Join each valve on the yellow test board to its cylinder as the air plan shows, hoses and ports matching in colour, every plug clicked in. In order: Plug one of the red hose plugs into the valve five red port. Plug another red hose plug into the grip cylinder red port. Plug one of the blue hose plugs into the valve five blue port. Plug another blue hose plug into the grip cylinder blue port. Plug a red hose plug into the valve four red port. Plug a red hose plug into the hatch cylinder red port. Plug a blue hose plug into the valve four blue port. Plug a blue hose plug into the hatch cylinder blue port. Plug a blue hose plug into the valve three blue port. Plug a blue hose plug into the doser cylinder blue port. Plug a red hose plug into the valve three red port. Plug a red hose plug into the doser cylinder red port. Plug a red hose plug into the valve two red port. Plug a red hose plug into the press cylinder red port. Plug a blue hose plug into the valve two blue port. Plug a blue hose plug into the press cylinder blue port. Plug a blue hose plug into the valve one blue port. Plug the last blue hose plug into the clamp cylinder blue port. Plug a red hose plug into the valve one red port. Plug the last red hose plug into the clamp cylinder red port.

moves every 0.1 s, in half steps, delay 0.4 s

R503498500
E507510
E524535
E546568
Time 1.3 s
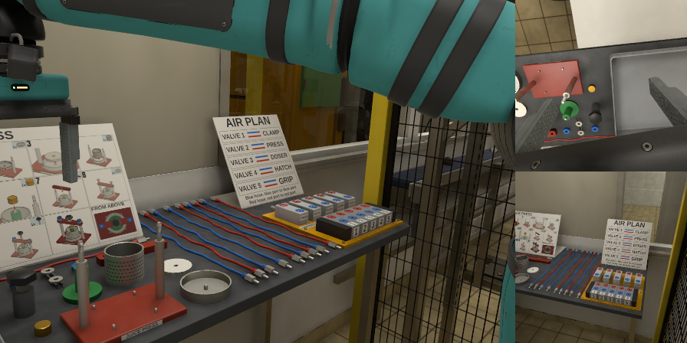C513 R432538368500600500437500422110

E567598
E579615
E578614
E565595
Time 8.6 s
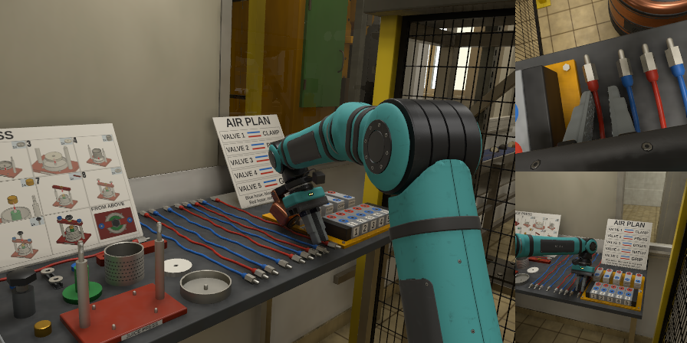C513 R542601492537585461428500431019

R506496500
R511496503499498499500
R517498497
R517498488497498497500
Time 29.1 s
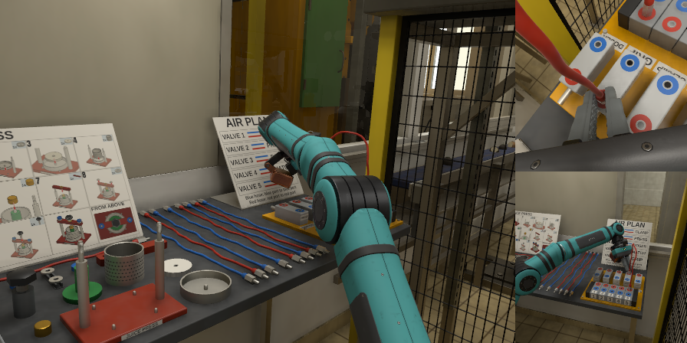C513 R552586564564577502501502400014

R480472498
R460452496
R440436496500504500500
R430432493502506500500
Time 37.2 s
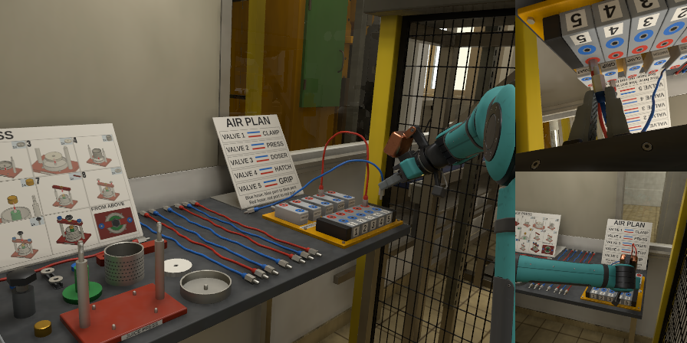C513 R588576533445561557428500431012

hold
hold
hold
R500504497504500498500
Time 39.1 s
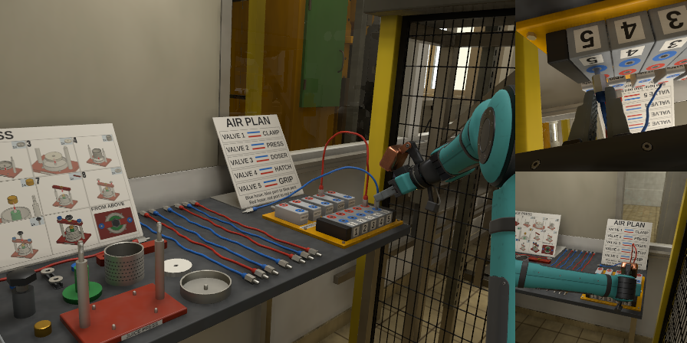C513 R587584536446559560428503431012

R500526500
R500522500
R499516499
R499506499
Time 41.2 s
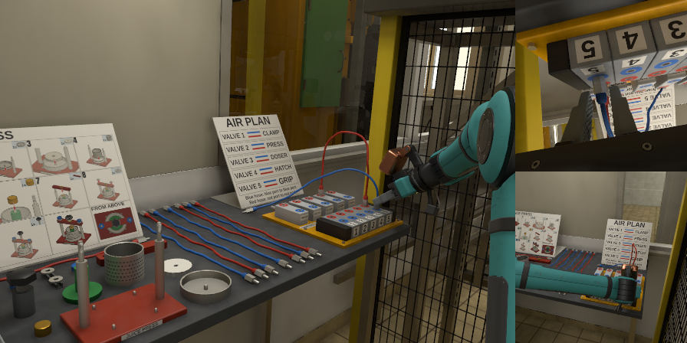C513 R587586536446560559428502431019

R492436448500490494500
R462434441497482492500
R431440442496476490500
R410446447495470488500
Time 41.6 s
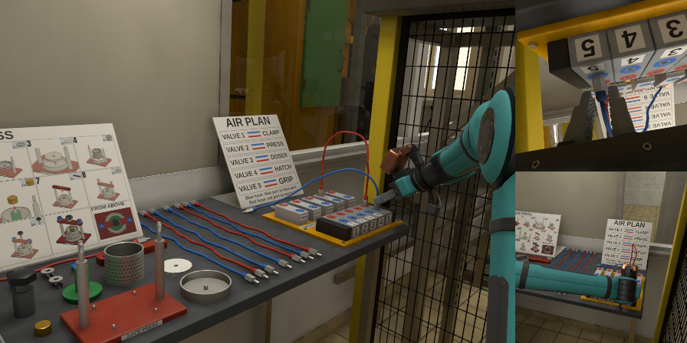C513 R589583534445559559428502431019

R397452454494468487500
R394460471495466486500
R391474500494466487500
R392492531493468488506
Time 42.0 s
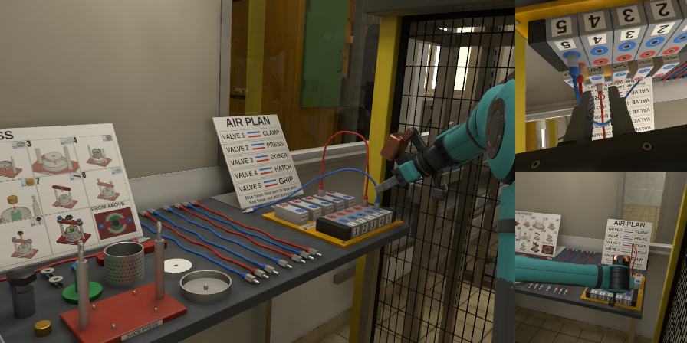C513 R581572524442563551437505423019

R397504553494470489500
R401508562495470489500
R405508563495470489500
R403510562496470489500
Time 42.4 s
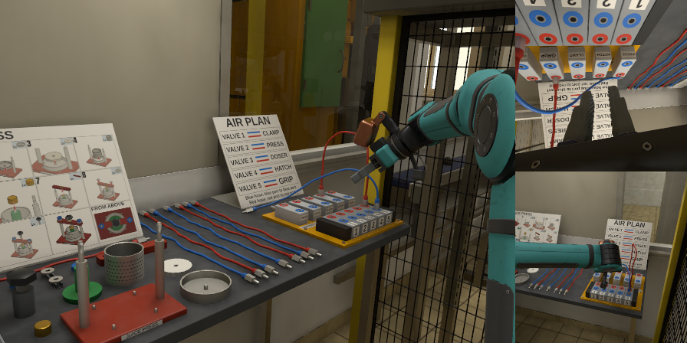C513 R561566520439570536455507411019

R403516559495472491500
R402522551496472491500
R401534544496472491500
R400542536496470488500
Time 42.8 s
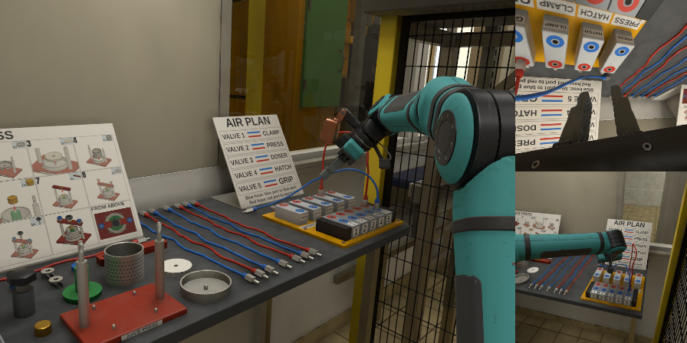C513 R542568532439577521473506404025

R401548531495472488500
R407550527495474490500
R418548523496476492500
R435546518496480494500
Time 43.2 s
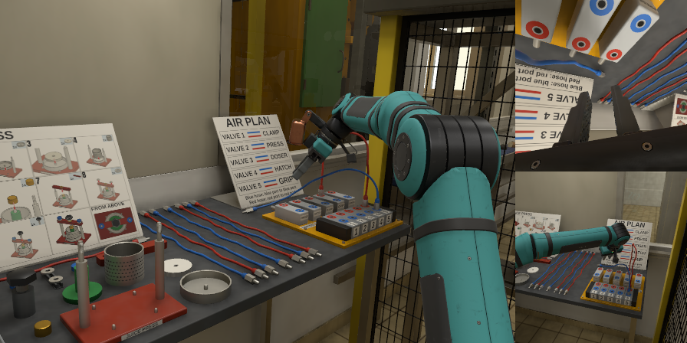C513 R524574542442581508492504400025

R457542511498488496500
R477534504500494498500
R492516499
R498504498
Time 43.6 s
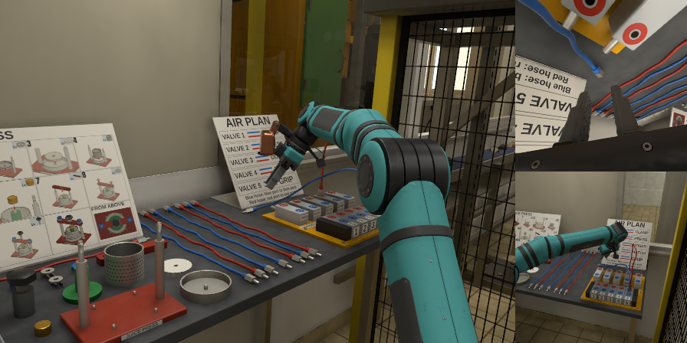C513 R507583548448585496509501400025

hold
R500498498
hold
R500504498500502500500
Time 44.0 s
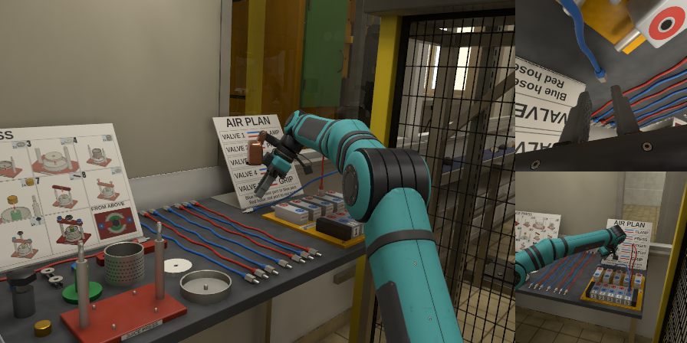C513 R503589549449586494513500401025

R499518496500508502500
R495532495499512504500
R495538493499514506500
R495534493499514506500
R496526494500512504500
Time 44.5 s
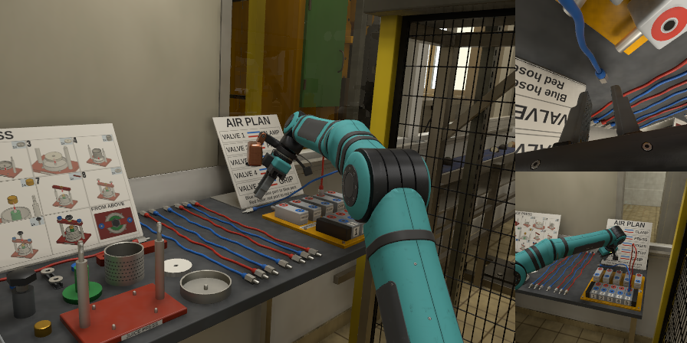C513 R503590549449586494512500401025

R498518496500508502500
R498510498500504502500
hold
hold
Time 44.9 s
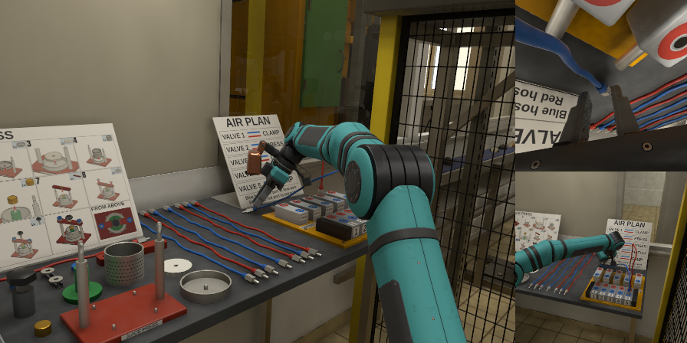C513 R501598549446584498503500400025

hold
R502496498500500500475
hold
hold
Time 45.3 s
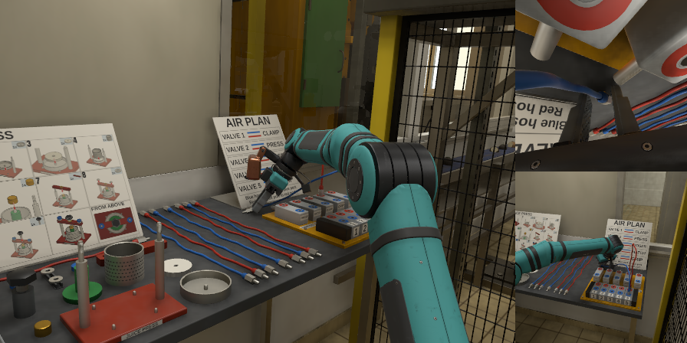C513 R501600548445583499501499400025

hold
hold
hold
R502470498500500494500
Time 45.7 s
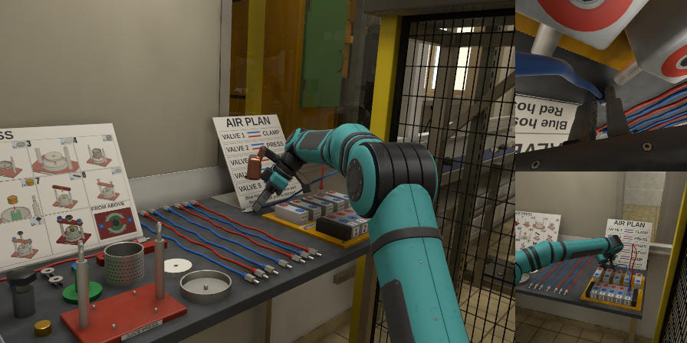C513 R501600548445583499501499400012

R508444500500502486500
R526426504500504476500
R542426510500504468500
R556432516498506460500
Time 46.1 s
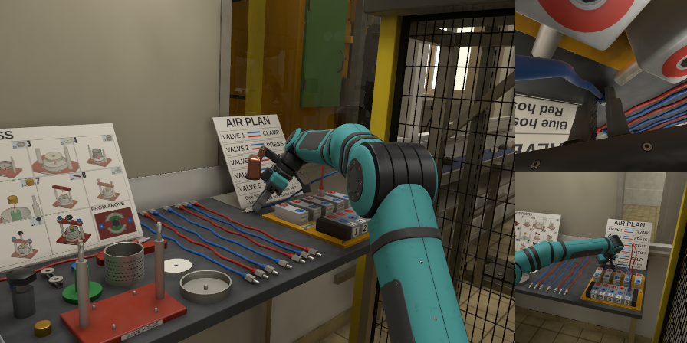C513 R501599549445584499501499400012

R560434517498506456500
R562436519497506456500
R563436518499506456500
R563438517498506456500
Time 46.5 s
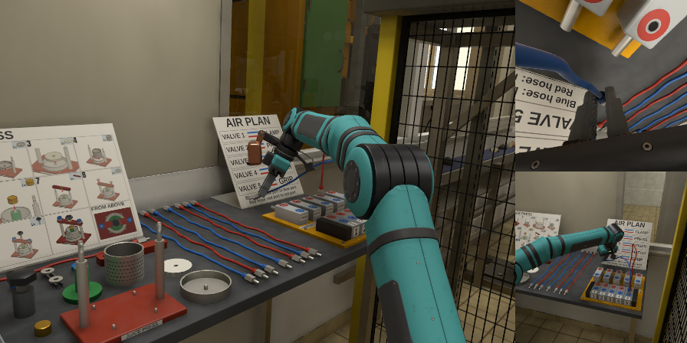C513 R508586551462592500498499400012

R563442517498506454500
R567454512497506454500
R571468507499506454500
R576486498498506454500
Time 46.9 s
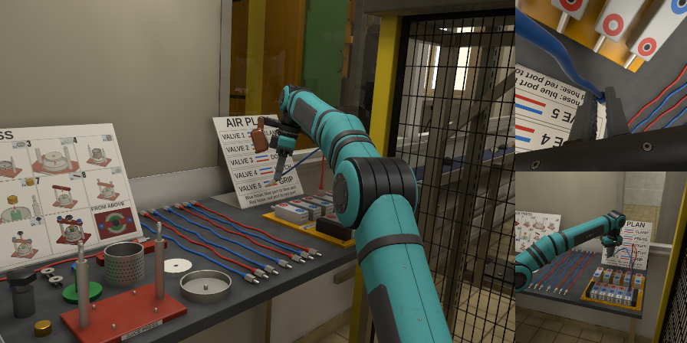C513 R520575555489599500494499400012

R577500491498506454500
R579512488497506454500
R581514486499506454500
R581514486498506456500
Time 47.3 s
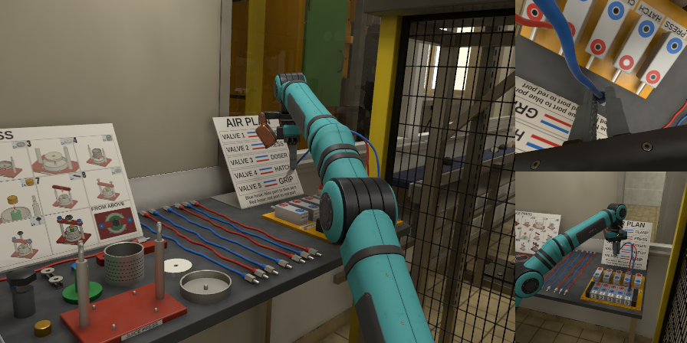C513 R533568557517599498489500401012

R579516487498506456500
R573520489498504460500
R565520490498504464500
R553526489500502474500
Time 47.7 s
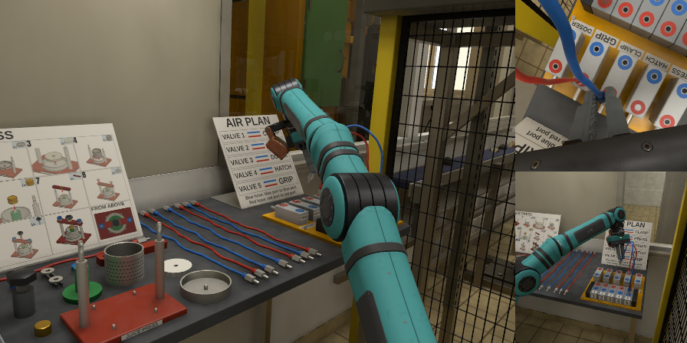C513 R548571555544590495485502401012

R539530491499502484500
R521522492501500492500
hold
R502500498
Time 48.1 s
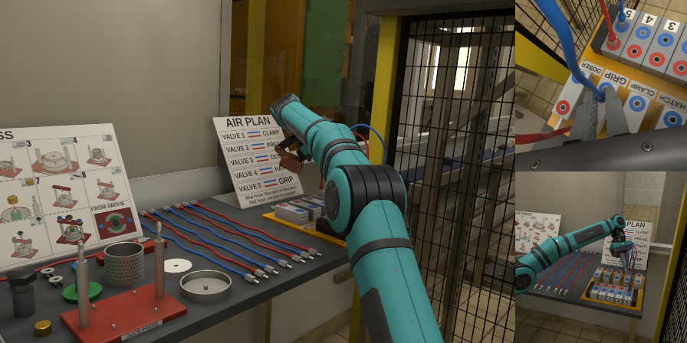C513 R560576554563577493483505402012

hold
hold
hold
hold
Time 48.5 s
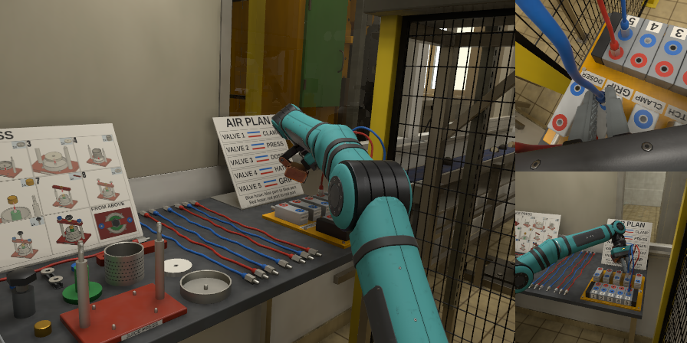C513 R563579553566575493483505402012

R501504496498500502500
R501510496497500505500
R501510496
R499506496
R499508496498500500500
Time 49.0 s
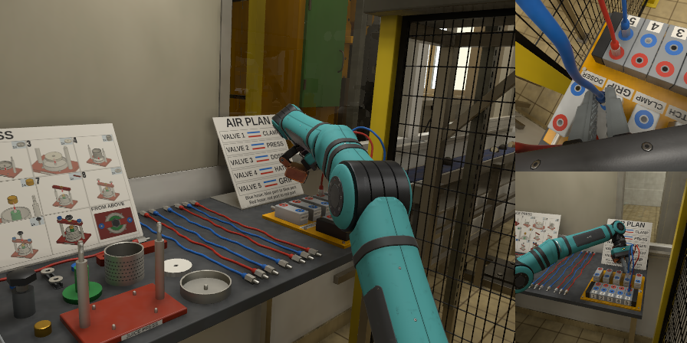C513 R563579553566575493483505402012

R500512498
hold
hold
R502502498
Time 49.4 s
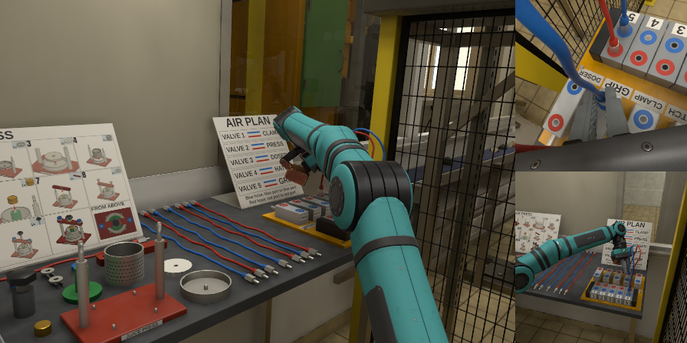C513 R563582553564576492483503401012

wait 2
R502506498500500502500
R502512500499500504500
R502518500
R502520498
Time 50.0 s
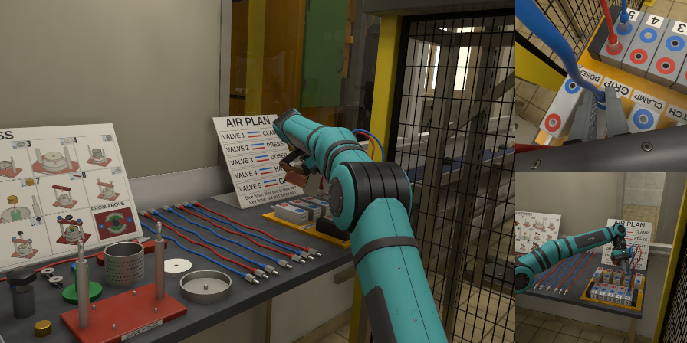C513 R563583553565576491483503401012

R502524498
R502526500
R502524500
R502514500
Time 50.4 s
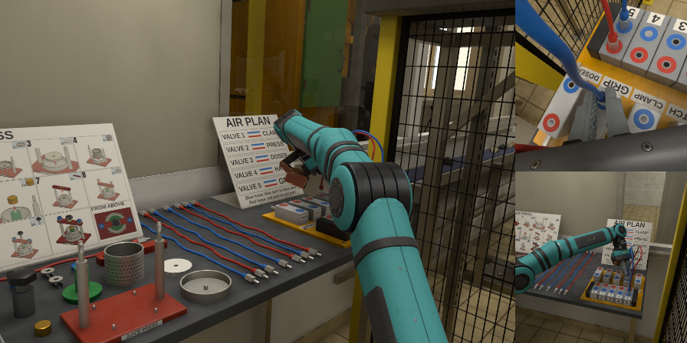C513 R563584553564576491483502401012

R502504500
R502494498
R504490497
hold
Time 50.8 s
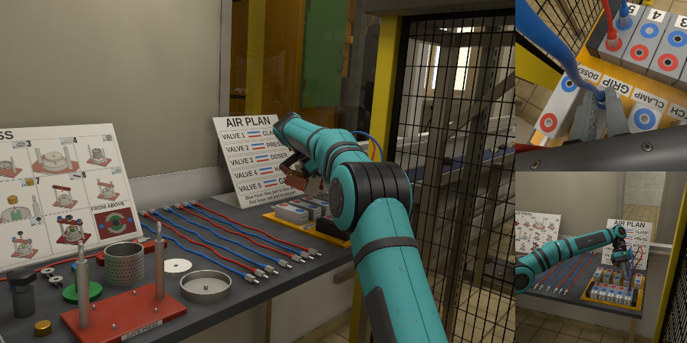C513 R563586553564576491483502401012

hold
R501494496500500500500
hold
hold
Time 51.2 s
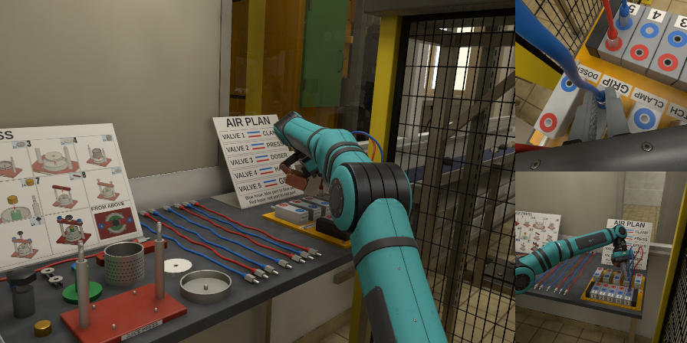C513 R563586553563577490483501401012

hold
hold
R499496496
hold
hold
R502496498
R500496498
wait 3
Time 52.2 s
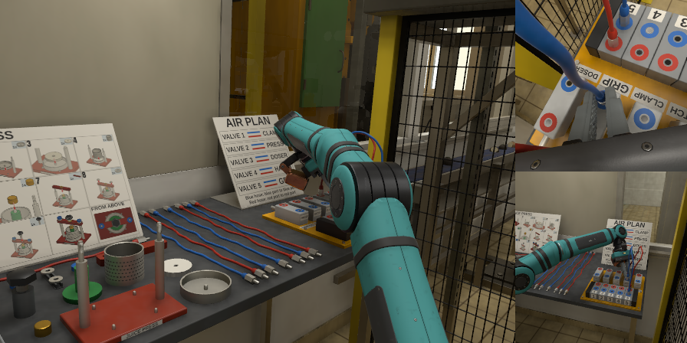C513 R563586553563577490483501401012

R499496496502500500510
R499496496502500500507
hold
R502498498
R500494498
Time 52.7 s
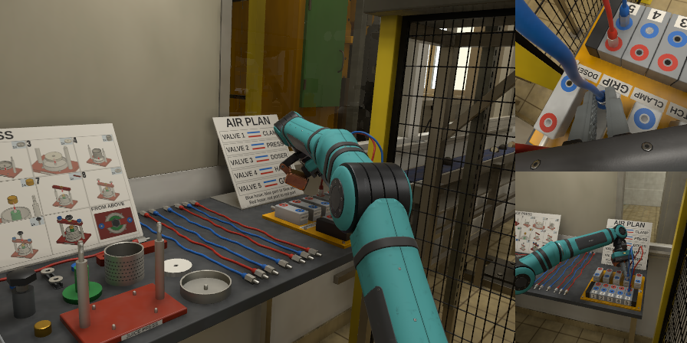C513 R563586553563577490483501401015

R484476501
R462456503
R434442505502504500500
R416438506506504501500
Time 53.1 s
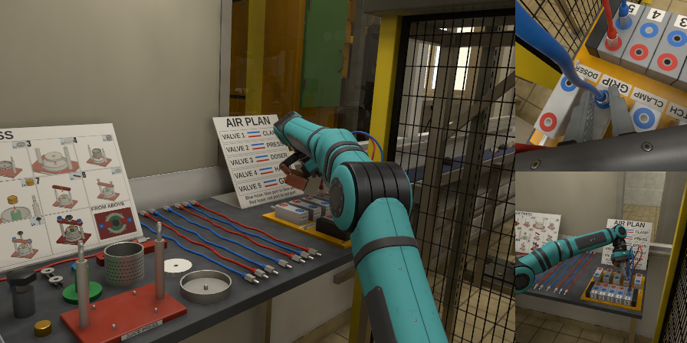C513 R563585553563577490483501401019

R406444507516498501500
R407446505529492501500
R413452502533488500500
R415458500529490501500
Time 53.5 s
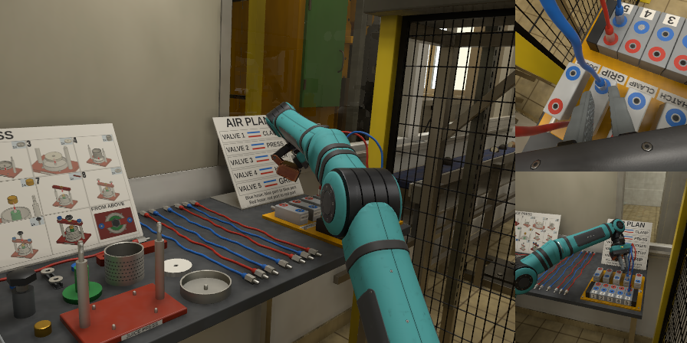C513 R552577555563577490482503402019

R407464488525496504500
R395466472521502507503
R394470446517506510500
R397480428516506512500
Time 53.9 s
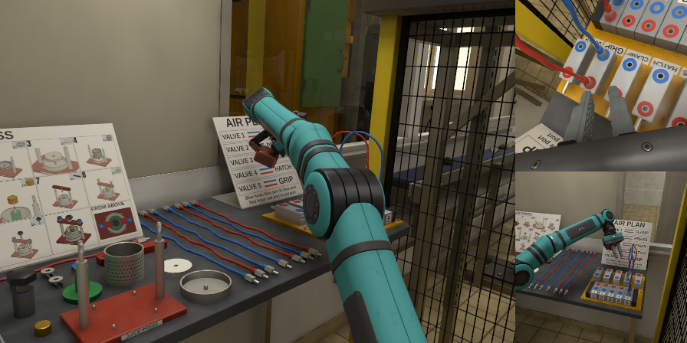C513 R535568556562578507487520403019

R404488418514508514500
R408490415513510516500
R428496419508514519500
R454504424498518519500
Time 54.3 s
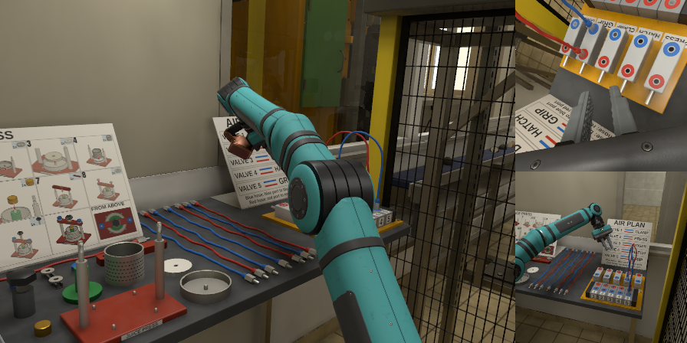C513 R516564548559580515483531406022

R487510429486524516500
R508518432477528513500
R532526425472532510500
R553532413470534506500
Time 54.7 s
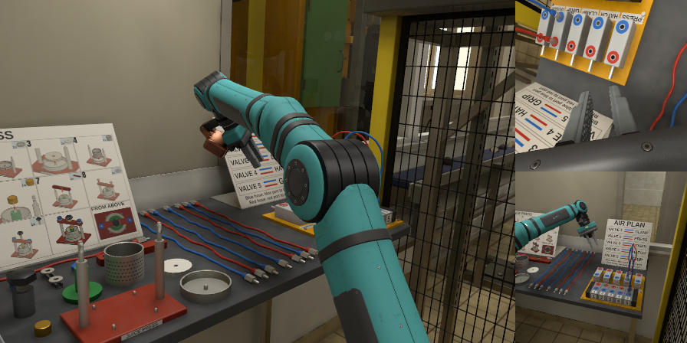C513 R502563533551584515472533410022

R567536402472534502500
R570540399475532500500
R572540396478530499500
R571542394480528499500
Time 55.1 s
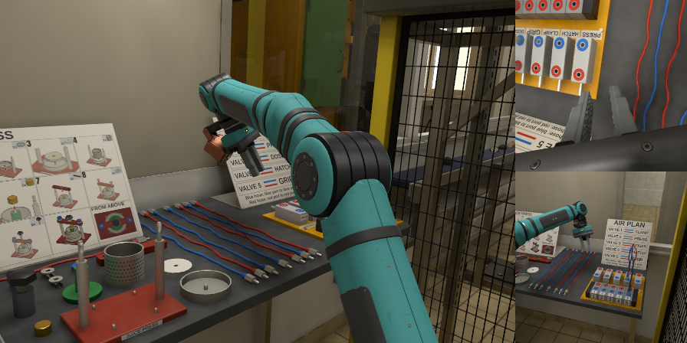C513 R506568520547588493453517413022

R570544396483526497500
R569546401483524498500
R561546412486522496500
R552546427490518498500
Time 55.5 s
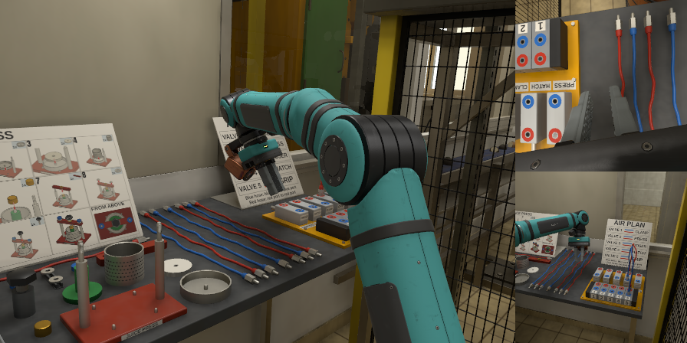C513 R519576501544585471437506422022

R535546448494512500500
R522542468
R511526485
R503510494
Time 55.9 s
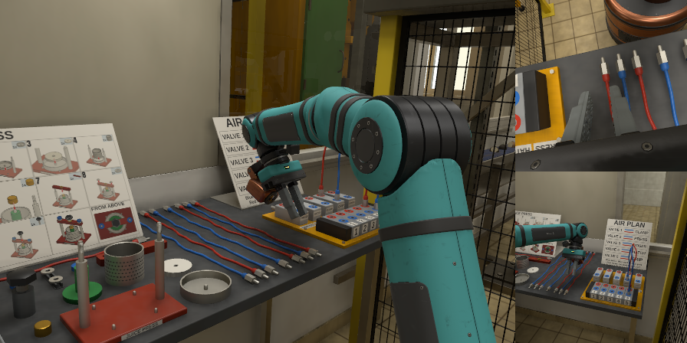C513 R530586484540581458427501432022

hold
hold
hold
R504520496500498500500
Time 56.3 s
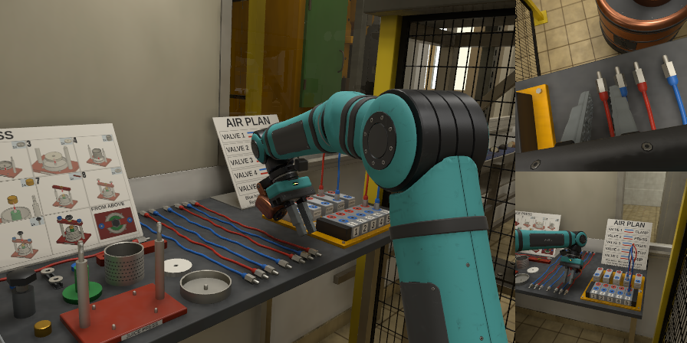C513 R533592480539581456425500433022

R508542494500496500500
R508552494
R507542495501496499500
R504522496
hold
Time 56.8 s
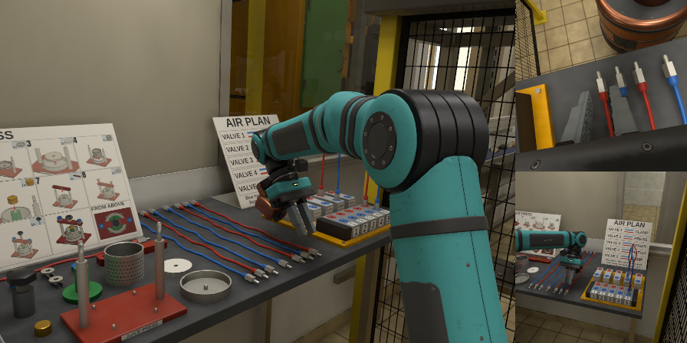C513 R533594480539581456426500433022

hold
R501498499
R501498499500500500478
hold
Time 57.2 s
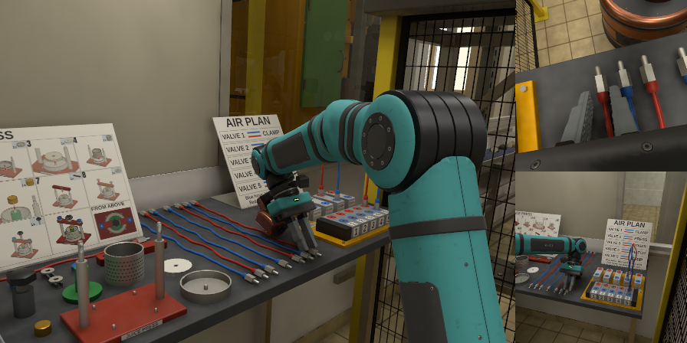C513 R534601480541581457427500431022

hold
hold
hold
hold
